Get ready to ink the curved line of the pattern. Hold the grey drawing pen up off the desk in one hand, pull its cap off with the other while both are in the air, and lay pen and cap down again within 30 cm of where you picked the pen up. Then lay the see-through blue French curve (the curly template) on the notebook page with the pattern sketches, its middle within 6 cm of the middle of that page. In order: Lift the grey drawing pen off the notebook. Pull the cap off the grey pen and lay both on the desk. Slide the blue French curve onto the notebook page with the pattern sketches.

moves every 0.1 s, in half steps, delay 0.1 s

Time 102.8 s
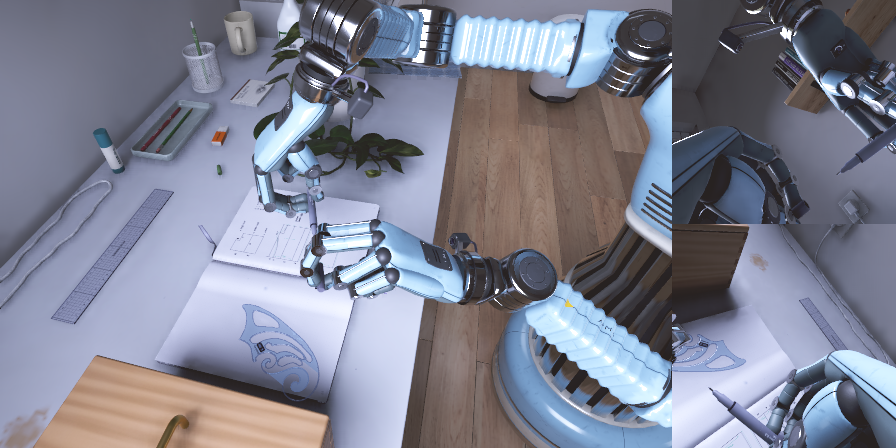C547 R488608366545589505411545491005t515574626i525595626m506596627r490564558l478563551e536580428 L495607331417555490555584502004t516425627i526404627m507404627r490436558l478437551e614639297

hold
hold
R488504510499498504500t502512496m500492497 L506500509501498494500
R476508520499496506500 L513506519505494487500
R464512530498496510500 L517510528506492479500
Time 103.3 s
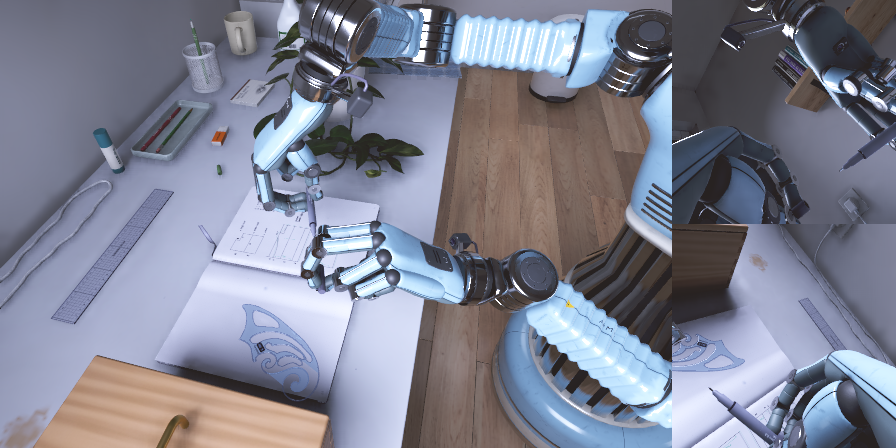C547 R487609366544590505411544490005t515574626i525595626m506596627r490564558l478563551e536580429 L496607331418556489556583502004t516425627i526404627m507404627r490436558l478437551e614639297

R455514536497496514500 L522514533509490473500e481490515
R445518543497494516500 L526516537510490469500e472486519
R438522547499492518500 L527518542510488467500e463474515
R436524549498492520500 L527520542511488465500e455462512
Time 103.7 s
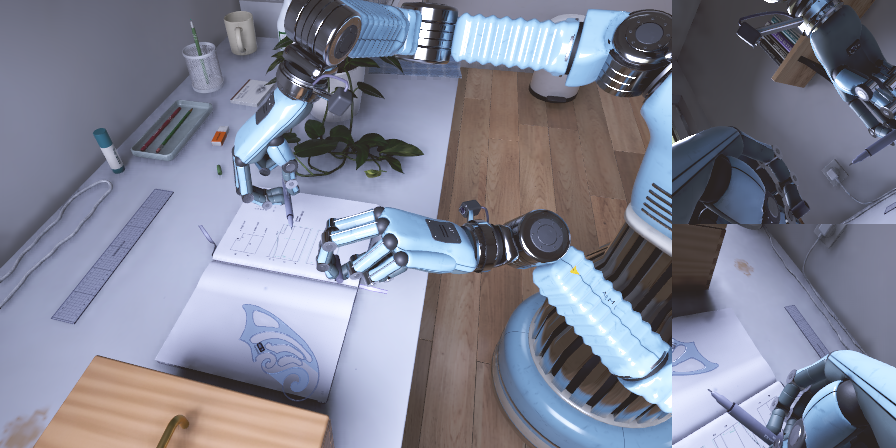C547 R477612374536593505408536486005t515574626i525594626m506596626r490564558l478563551e538581435 L501611338431571488570570512004t516425627i526404627m507404627r490436558l478437551e610637300

R435522551498492520500 L527518542511488465500e450454515
R435522551498492520500 L527518542511488465500e452458526
R435524553498492520500 L527520540511488465500e461472544
R435524551498492520500t503514495 L527520540511488465500
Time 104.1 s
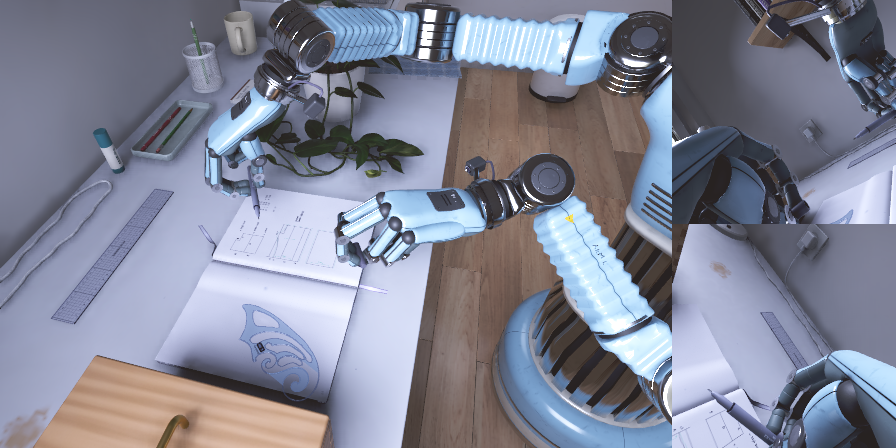C547 R461618386522597506405523479005t515574627i525594626m506596626r490564558l478563551e541584441 L508617347453588490584548524004t516425627i526404627m507404627r490436558l478437551e600629304

R435524551496492520500 L527518540511488465500
R436528549496492520500 L525520539511488465500e471476558
R441536546498492520500 L525524539511488465500e470464541
R453550536499494516500 L524538535508488467500e474464528
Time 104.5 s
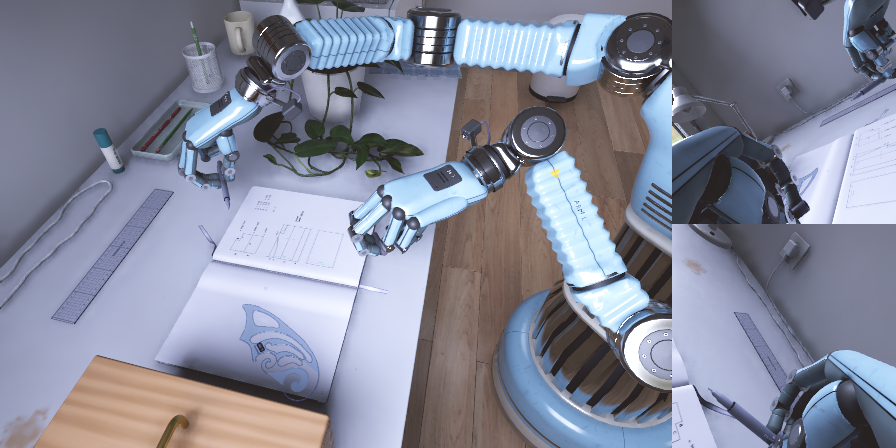C547 R446623397508600505404509472005t516574627i525595626m506596626r490564558l478563551e542588444 L515622357478598495591522535004t516425627i526404627m507404627r490436558l478437551e594625317

R469558525498496512500 L523554531508490471500e483474517
R483558513 L515562519505494483500e493486497
R493550503 L506560509503496493500e499496484
R500534500 L502546500e503504486
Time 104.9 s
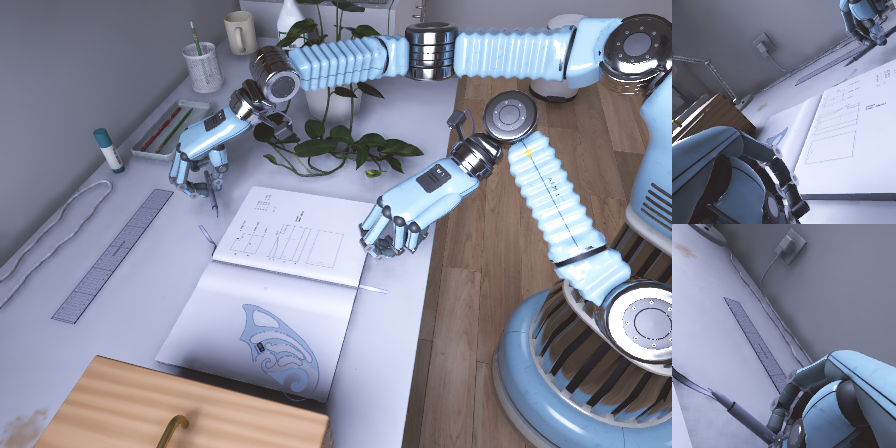C547 R438636403499600504405501469005t516574627i525595626m506596626r490564558l478563551e543594443 L520634364499600499590501543004t516425627i526404627m507404627r490436558l478437551e590619320

R502522498 L500530498e506508491
R502508500 L502514500
R502504500
hold
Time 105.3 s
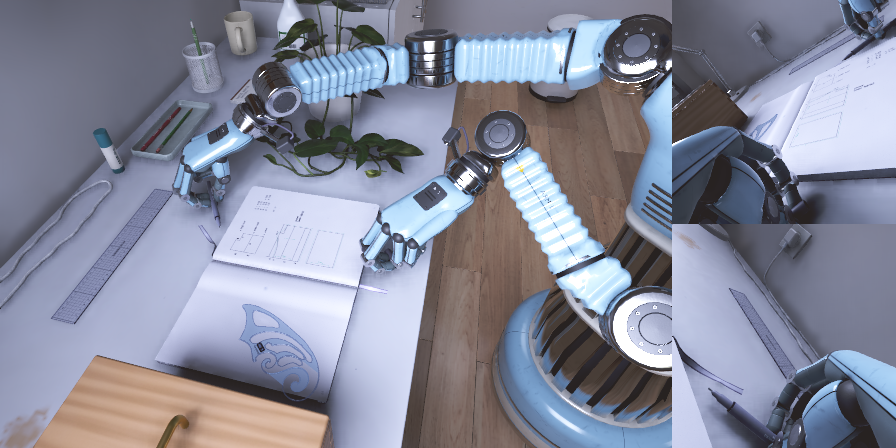C547 R438641403499600504405500469005t516574627i525595626m506596626r490564558l478563551e543596443 L520641364500600500590500544004t516424627i526404627m507403627r490436558l478437551e591620318

R500504500
R500500500 L500500500
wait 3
Rt501511496i498493498m500494498 Lt502488496i498508497m499508497
Rt501505498i499497499m500497499 Lt501495499i499503499m500503499
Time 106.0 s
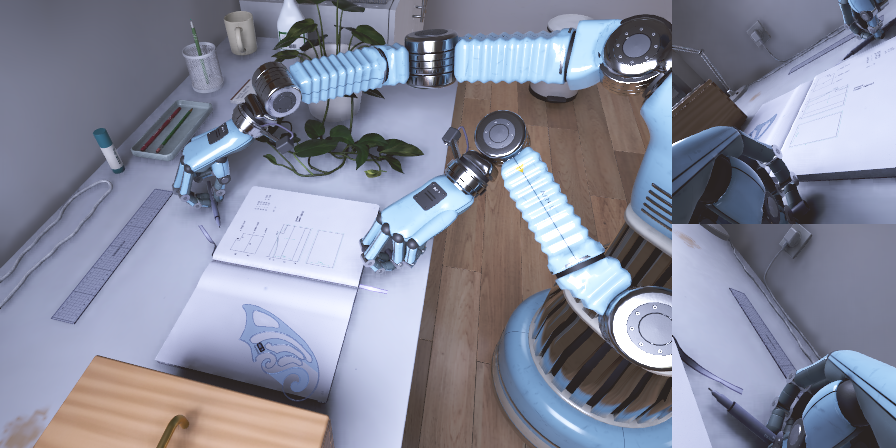C547 R438641403499600504405500469005t516574627i525595626m506596626r490564558l478563551e543596443 L520641364500600500590500544004t516424627i526404627m507403627r490436558l478437551e591620318

Rt500499500i500501500m500501500 Lt500501500i500499500m500499500
Rt500497500i501503500m500503500 Lt500503500i500497500m500497500
Rt500496502i500504500m500505500 Lt500504501i500495500m500495500r501500500l499500500
Rt500486499i501514501m500517500r500501504l501498503 Lt500514500i499486500m500487500r501499504l500502503
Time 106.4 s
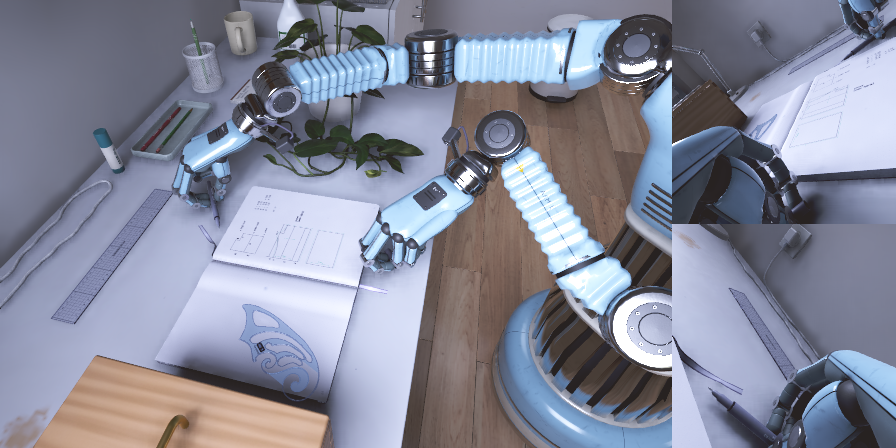C547 R438641403499600504405500469008t515572627i525597626m507597627r490564558l478563551e543596443 L520640364500600500590500544008t516426627i526402627m507402627r490436558l478437551e591620318

Rt501484499i500517501m500516501r501499505l500499504 Lt501513499i500484500m500484500r501501505l500501504
Rt502491498i500513501r501499509l501499508 Lt501513498i500489500m500489500r500503506l502501507
Rt502502499r500499507l500500504 Lt502504498r500501507l501500503
Rt500506501i500503501r500501505 Lt501497500r499499505l503502505
